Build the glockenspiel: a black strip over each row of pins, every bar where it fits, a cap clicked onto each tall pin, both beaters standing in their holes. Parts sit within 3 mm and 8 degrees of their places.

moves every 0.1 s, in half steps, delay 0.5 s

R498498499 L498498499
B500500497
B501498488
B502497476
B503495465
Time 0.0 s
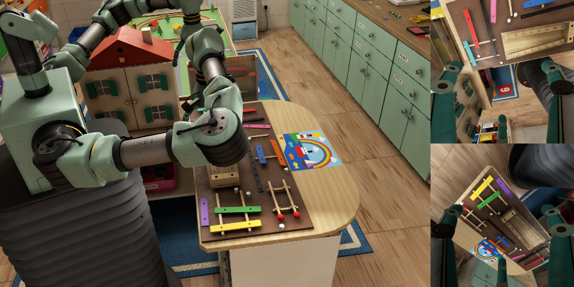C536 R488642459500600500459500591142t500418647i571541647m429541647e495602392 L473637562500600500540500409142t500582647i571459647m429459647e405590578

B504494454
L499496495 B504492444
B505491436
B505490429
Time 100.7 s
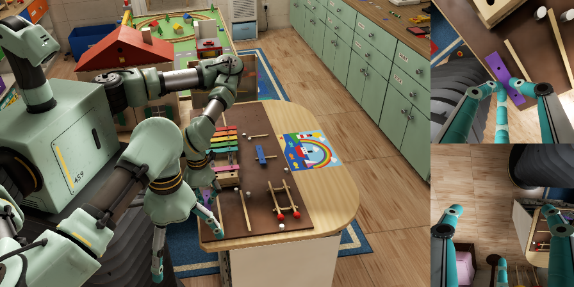C536 R472642364500600500535500594142t500418647i571541647m429541647e430602311 L476701452500600500600500504008t500522647i505496646m495496646e499624515

L526492596498592499500t500478489i476515480m524515480e414494601
L526496596499592497500e411516594
L526500596499594497500e409526591
L526504596498594499500e408538579
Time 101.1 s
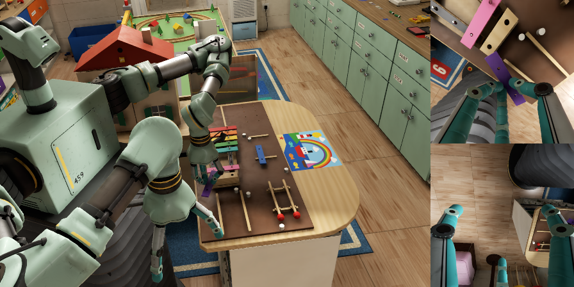C536 R472642364500600500535500594142t500418647i571541647m429541647e430602311 L479691465501600500595499470007t500522647i505496646m495496646e491614531

L527508597498592499500e410540573
L527514594498584499500
L520524578500564500500
L514530556501540498500
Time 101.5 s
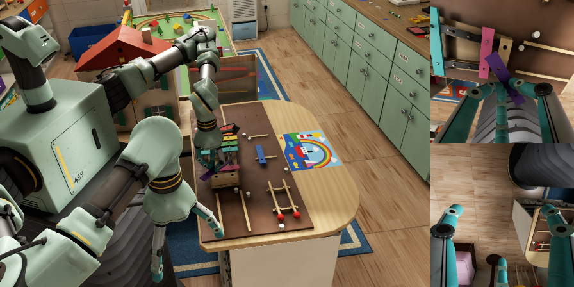C536 R472642364500600500535500594142t500418647i571541647m429541647e430602311 L484690480501600498570498428007t500522647i505496646m495496646e477613548

L506526534
L503514515501508498500
hold
hold
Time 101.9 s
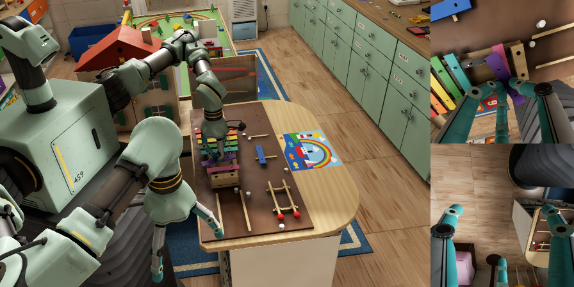C536 R472642364500600500535500594142t500418647i571541647m429541647e430602311 L488691495501600496528496404007t500522647i505496646m495496646e462619561

hold
hold
hold
hold
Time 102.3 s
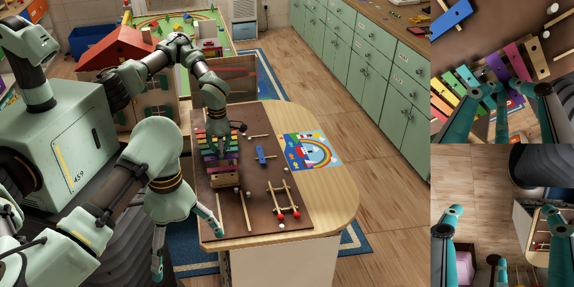C536 R472642364500600500535500594142t500418647i571541647m429541647e430602311 L490696502500600496512496401007t500522647i505496646m495496646e456622564

L498496496
hold
hold
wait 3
L497500501500502500500
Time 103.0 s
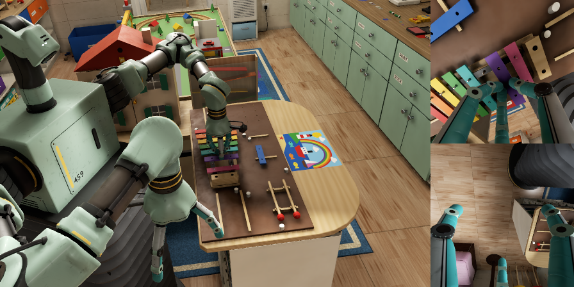C536 R472642364500600500535500594142t500418647i571541647m429541647e430602311 L491696502500600497511497401007t500522647i505496646m495496646e456622564

L497502501
L497506501
L498508499
L498510499
L498510499
L498510499
L497510501
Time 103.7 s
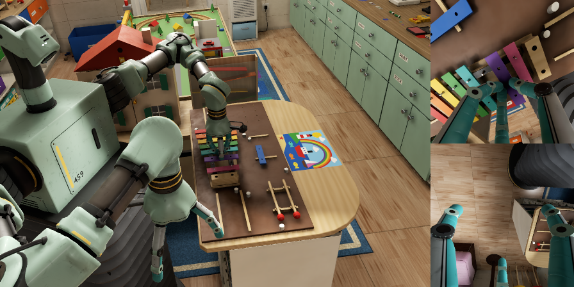C536 R472642364500600500535500594142t500418647i571541647m429541647e430602311 L491696502500600497511496401007t500522647i505496646m495496646e457622564

L497512501
L498512499
L498512499
hold
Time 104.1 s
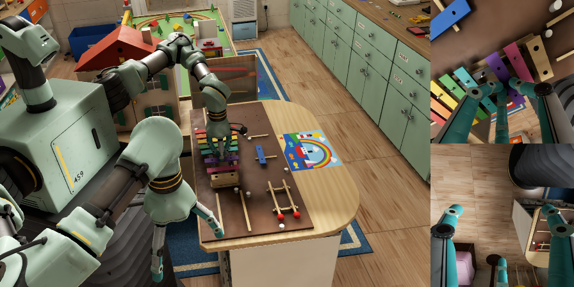C536 R472642364500600500535500594142t500418647i571541647m429541647e430602311 L491698502500600496510496401007t500522647i505496646m495496646e457622564

hold
hold
hold
Lt500480490i479513482m521513483
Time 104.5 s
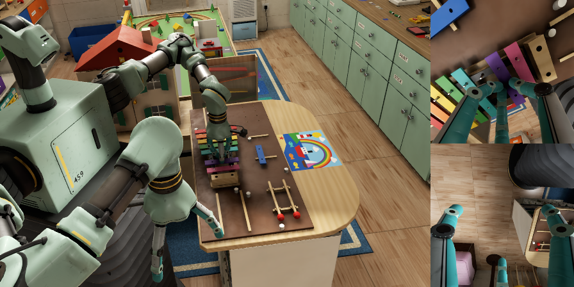C536 R472642364500600500535500594142t500418647i571541647m429541647e430602311 L491700502500600496510496401007t500522647i505496646m495496646e457622563

L497494498t500489495i493505493m507505493
L497492498t500500499i511495499m489495499
L500486500t500504500i517491501m483491501
L510472506500496500500t500505500
L524458511500488500500t500504501m490494502
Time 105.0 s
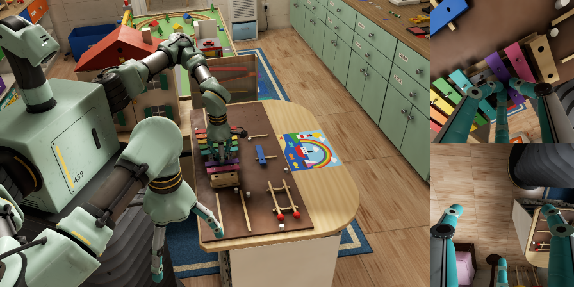C536 R472642364500600500535500594142t500418647i571541647m429541647e430602311 L491701502500600496510496401007t500522647i505496646m495496646e458622563

L540458518501466503500
L554466522500442504500
L563480527500424504500
L565488528500416504500
